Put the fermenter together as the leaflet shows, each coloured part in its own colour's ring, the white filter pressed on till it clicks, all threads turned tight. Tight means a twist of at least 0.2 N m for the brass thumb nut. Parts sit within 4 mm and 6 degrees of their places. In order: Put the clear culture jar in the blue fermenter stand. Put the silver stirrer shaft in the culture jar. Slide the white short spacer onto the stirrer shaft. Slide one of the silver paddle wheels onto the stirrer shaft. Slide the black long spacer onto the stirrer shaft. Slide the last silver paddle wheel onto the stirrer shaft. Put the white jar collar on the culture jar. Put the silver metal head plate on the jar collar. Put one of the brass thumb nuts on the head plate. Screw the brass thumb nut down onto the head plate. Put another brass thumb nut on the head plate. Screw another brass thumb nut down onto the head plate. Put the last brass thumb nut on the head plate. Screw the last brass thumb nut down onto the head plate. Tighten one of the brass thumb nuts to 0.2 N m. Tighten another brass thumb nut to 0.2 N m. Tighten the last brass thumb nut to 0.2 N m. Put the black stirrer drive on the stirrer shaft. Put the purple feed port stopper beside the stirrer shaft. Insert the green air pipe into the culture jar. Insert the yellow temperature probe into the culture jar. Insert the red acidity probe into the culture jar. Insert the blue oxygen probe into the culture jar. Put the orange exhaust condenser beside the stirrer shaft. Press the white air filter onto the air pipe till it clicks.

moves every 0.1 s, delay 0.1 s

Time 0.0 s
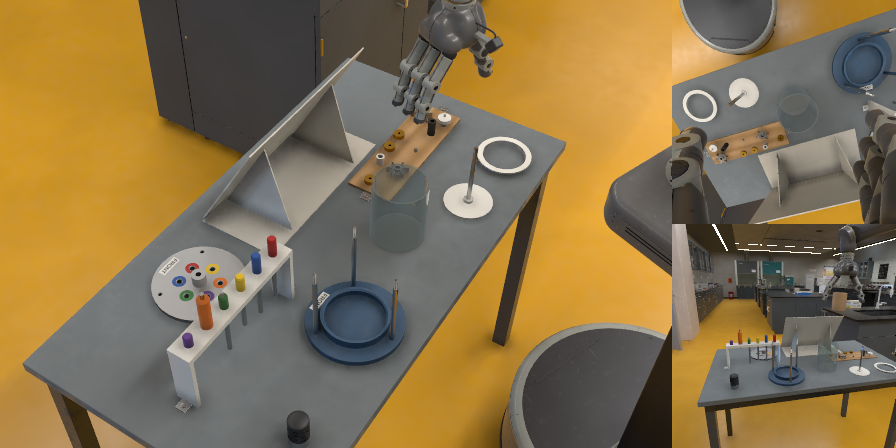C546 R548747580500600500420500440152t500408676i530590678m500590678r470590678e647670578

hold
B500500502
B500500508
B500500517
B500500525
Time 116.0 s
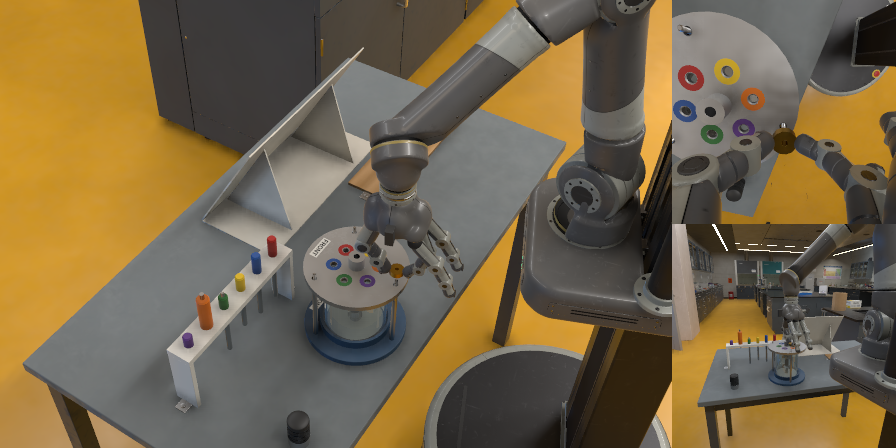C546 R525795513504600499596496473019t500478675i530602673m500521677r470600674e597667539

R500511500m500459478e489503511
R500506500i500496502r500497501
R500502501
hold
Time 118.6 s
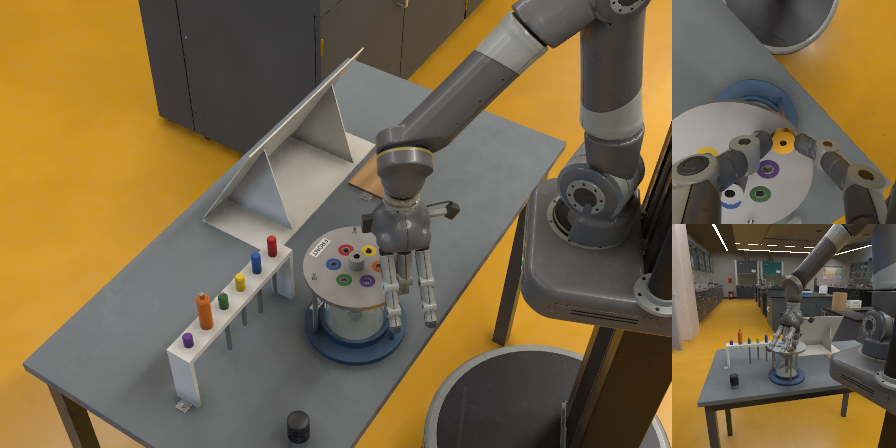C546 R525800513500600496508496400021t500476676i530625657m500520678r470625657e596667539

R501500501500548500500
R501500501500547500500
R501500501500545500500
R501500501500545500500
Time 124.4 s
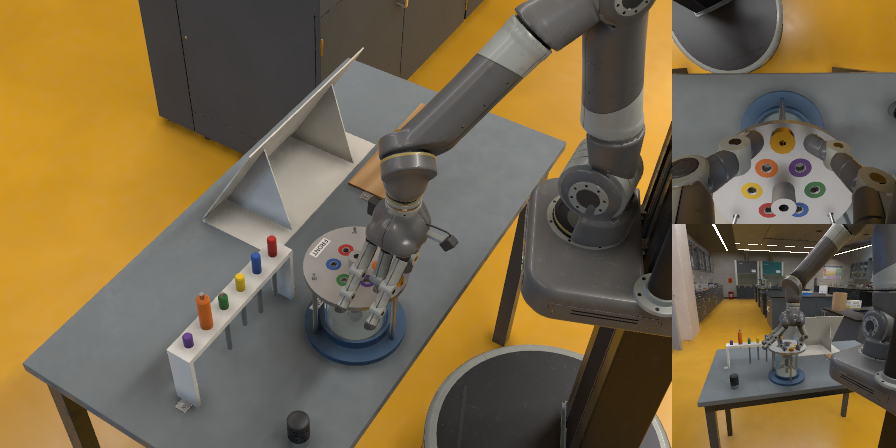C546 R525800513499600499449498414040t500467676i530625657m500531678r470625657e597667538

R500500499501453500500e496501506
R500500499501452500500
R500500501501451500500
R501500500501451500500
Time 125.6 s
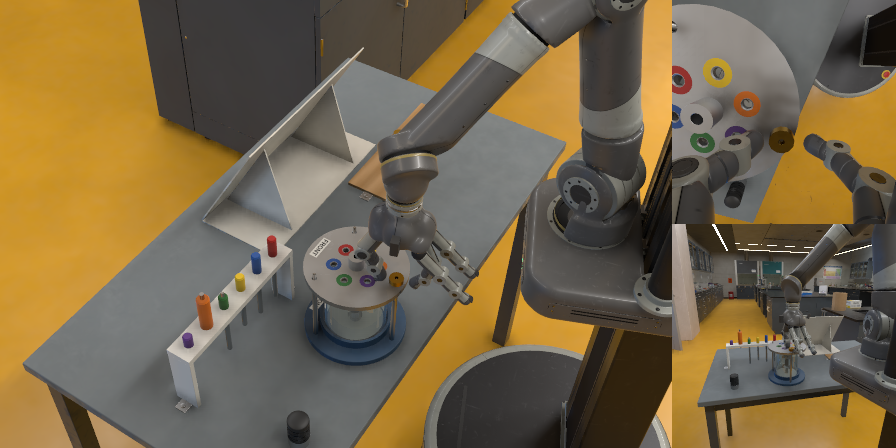C546 R526800513500600500596500473040t500467676i530625657m500531678r470625657e596667541

R500500500500500500500t500508500m500488499
Rt500508500m500487497
Rm500486497
Rm500487497
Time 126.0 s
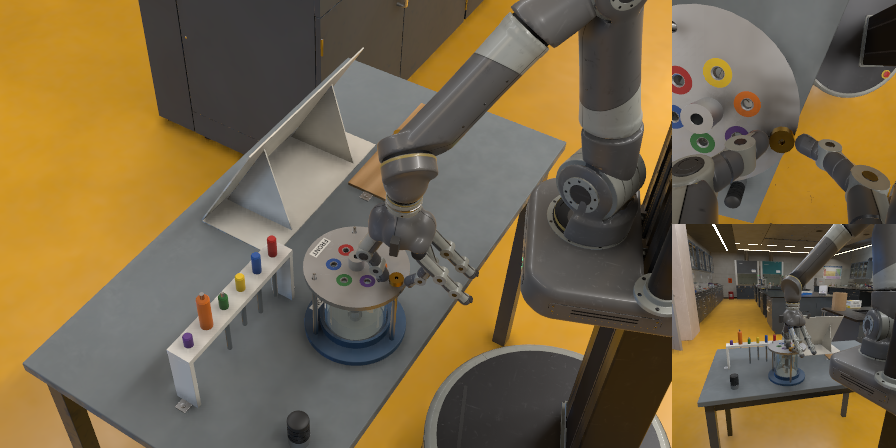C546 R525800513500600500596500473024t500473676i530625657m500520677r470625657e596667541

Rt500505500m500488497
Rt500507500m500488497
R499500501t500509499
Rt500511497
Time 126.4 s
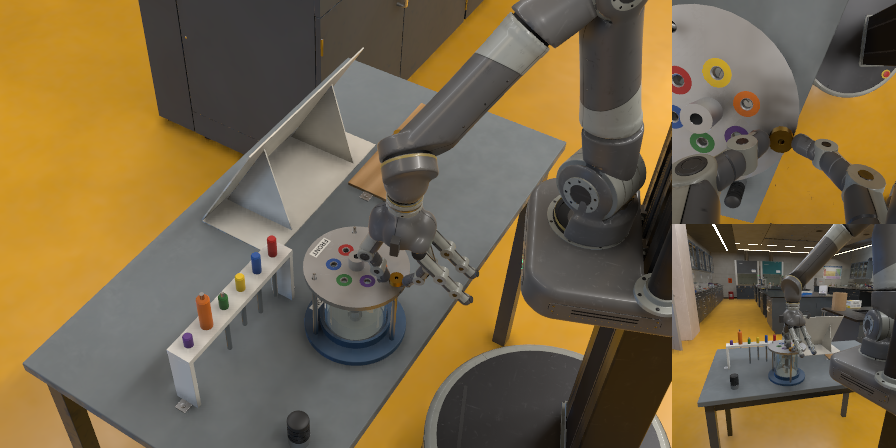C546 R526800513500600500596500473021t500474677i530625657m500518677r470625657e596667541

Rt500512496m500488496
Rt500512495
hold
hold
R500500500500520500500
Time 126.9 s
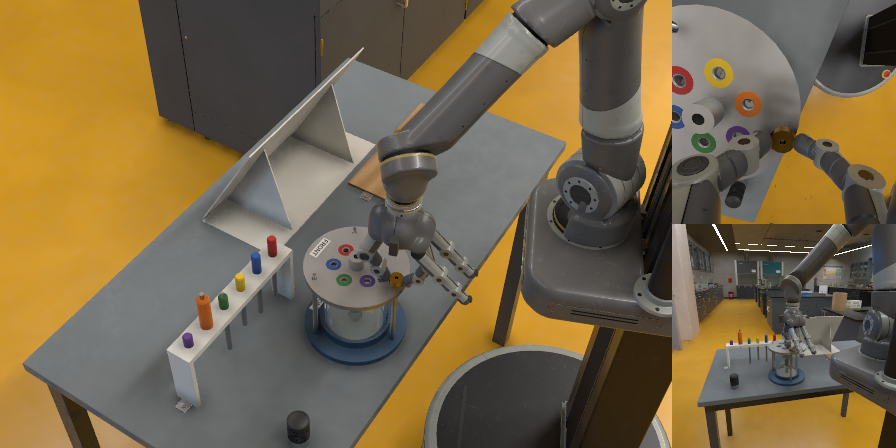C546 R525800513500600500596500473020t500475676i530625657m500519678r470625657e596667541

R500500500500541500500
R500500500500547500500
R500500500500547500500
R500500500500548500500
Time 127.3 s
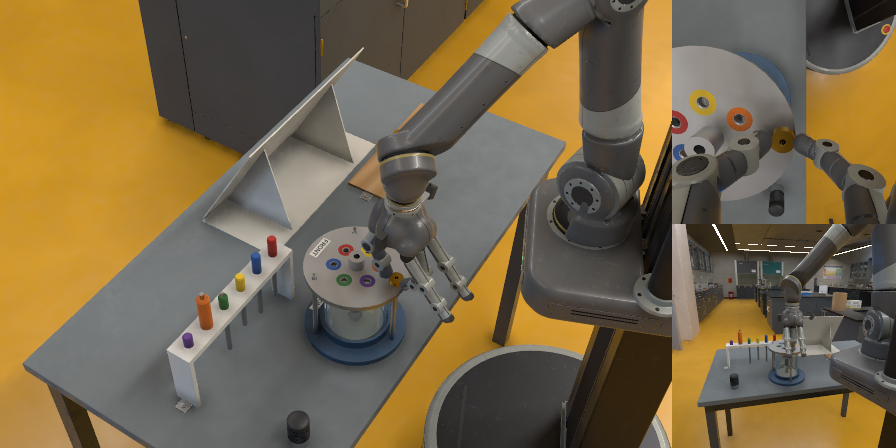C546 R525800513500600500572500431020t500475676i530625657m500519678r470625657e596667540

R499500500500548500500
R499500500500547500500
R500500500500547500500
R500500500500547500500
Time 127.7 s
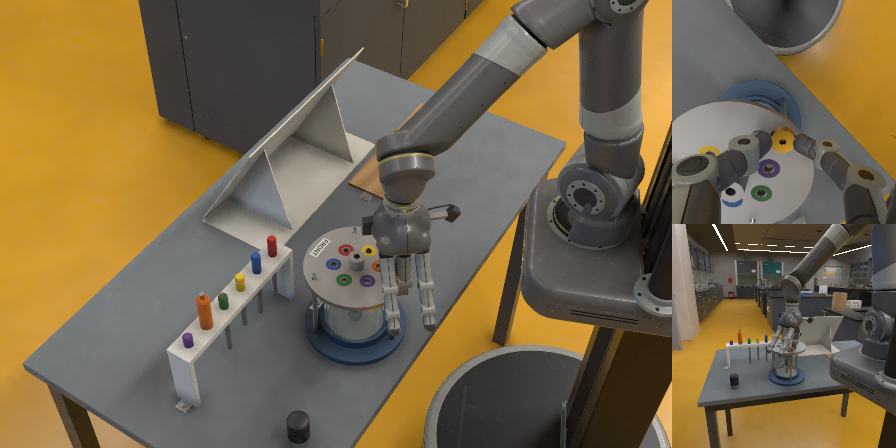C546 R525800513500600500507500400020t500476676i530625657m500520678r470625657e595667539

R499500500500547500500
R499500500500547500500
R500500501500548500500
R500500501500547500500
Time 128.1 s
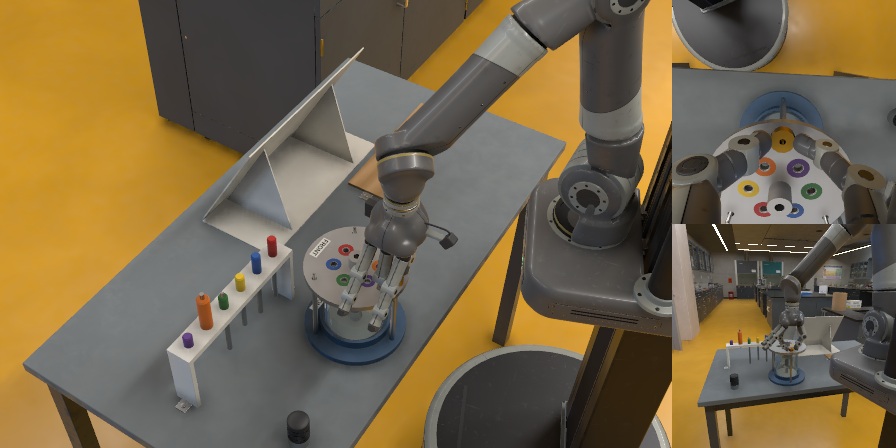C546 R524800513500600500438500421020t500475676i530625657m500519678r470625657e595667539

R500500500500547500500
R500500501500547500500
R500500501500547500500
R500500501500548500500
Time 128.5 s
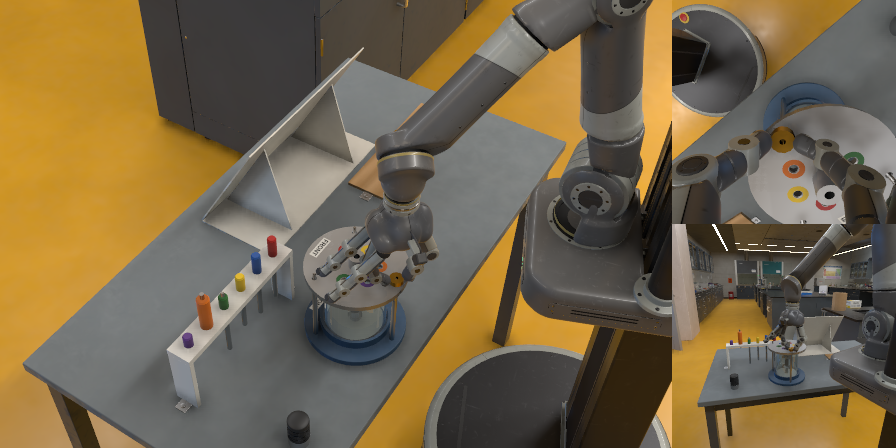C546 R525800514500600500402500483020t500475676i530625656m500520678r470625657e596667538

R500500501500547500500
R500500501500547500500
R500500500500547500500
R500500501500547500500
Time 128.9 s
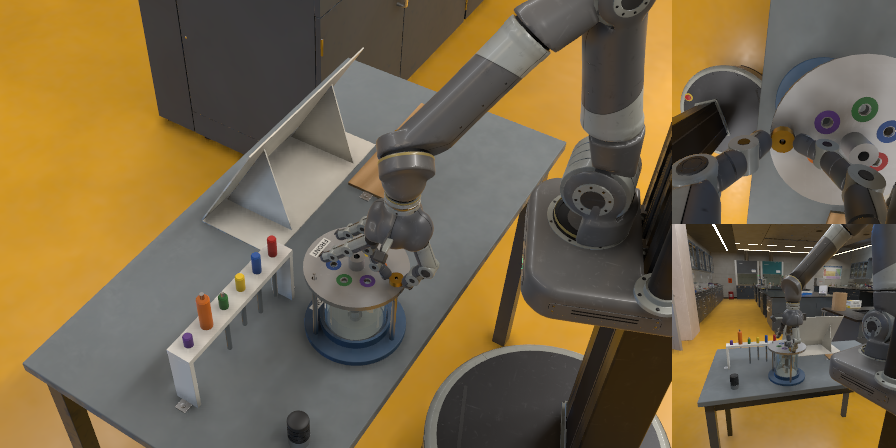C546 R525800514500600500415500553020t500475676i530625656m500519678r470625657e596667537

R501500501500547500500
R501500500500547500500
R501500500500548500500
R501500500500548500500
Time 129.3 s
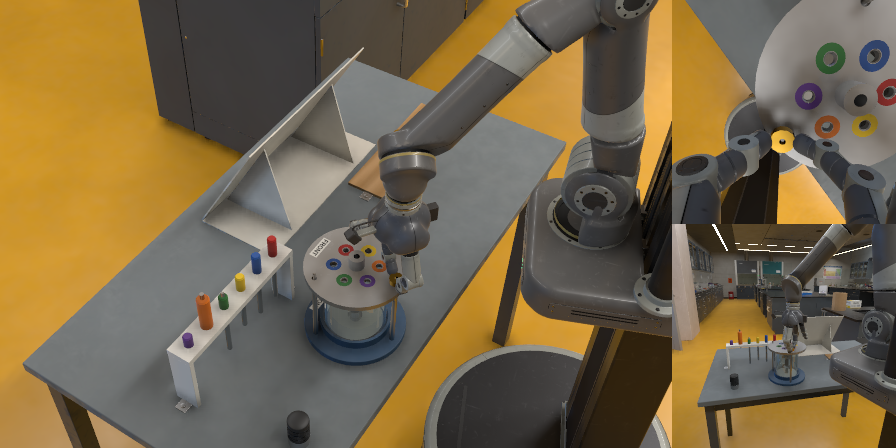C546 R525800514500600500473500596020t500475676i530625656m500519678r470625657e597667537

R501500500500547500500
R501500500500547500500
R501500500500547500500
R501500500500541500500
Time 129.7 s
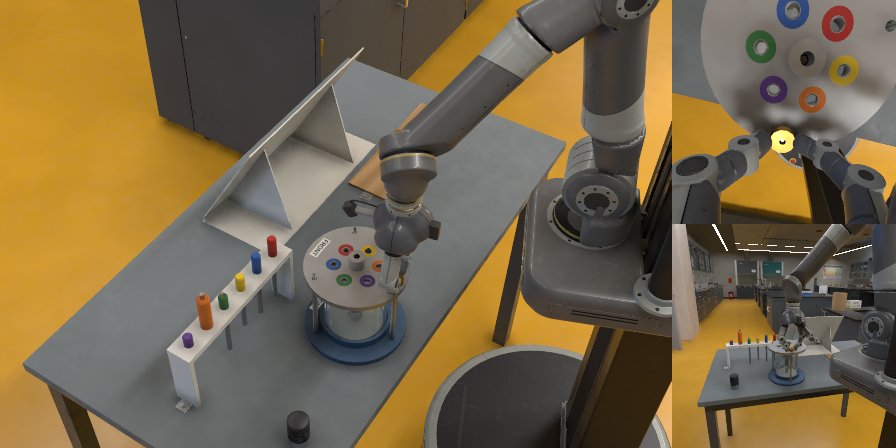C546 R525800514500600500544500590020t500475676i530625656m500519678r470625657e597667536

R500500500500523500500
hold
hold
Rt500494500m500498499
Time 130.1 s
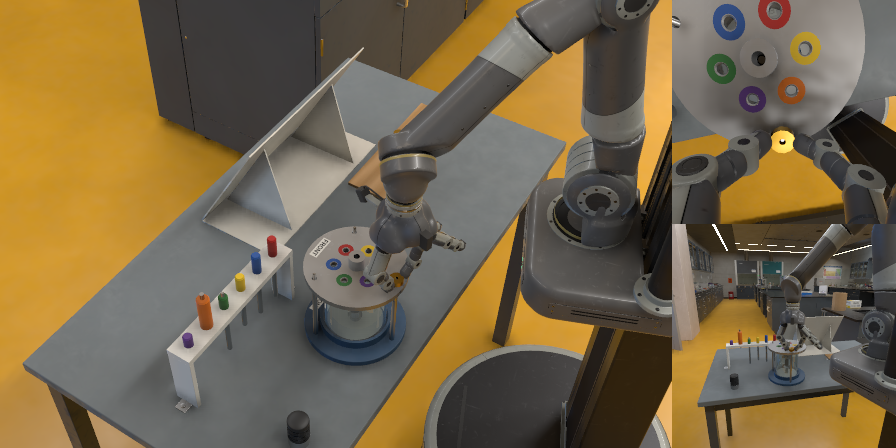C546 R525800514500600500575500566020t500475676i530625656m500519678r470625657e597667536

Rt500485499m500509499
Rt500484499m500507499
R500500500m500508498
Rt500499500m500507500
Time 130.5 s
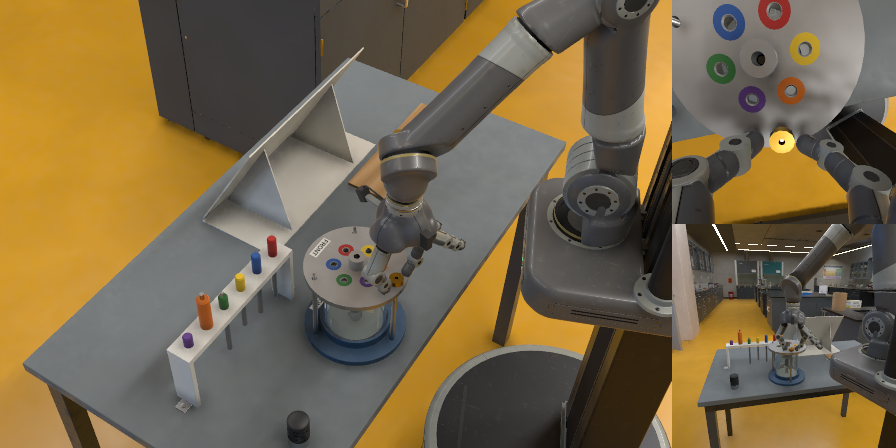C546 R525800514500600500575500566037t500465676i530625656m500525677r470625656e597667536

Rt500505500m500505501
Rt500507501m500502502
hold
hold
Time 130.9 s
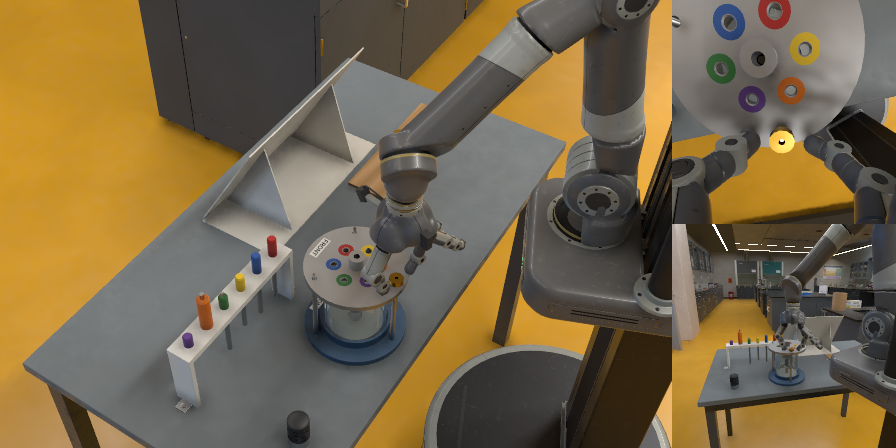C546 R526800514500600500575500566043t500464676i530625656m500531677r470625656e597667536

Rt500501500
hold
hold
R500500500500480500500
R500500500500460500500
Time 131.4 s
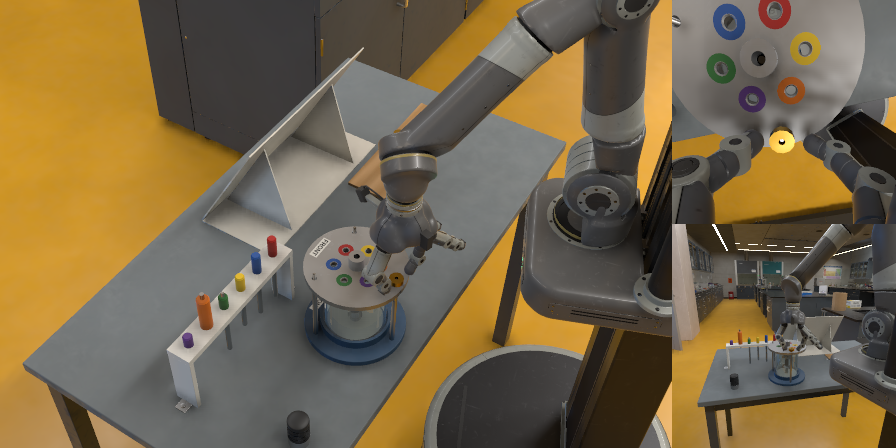C546 R526800514500600500572500570040t500467676i530625656m500530678r470625656e597667536

R500500500500453500500
R500500501500453500500
R500500501500453500500
R499500500500453500500
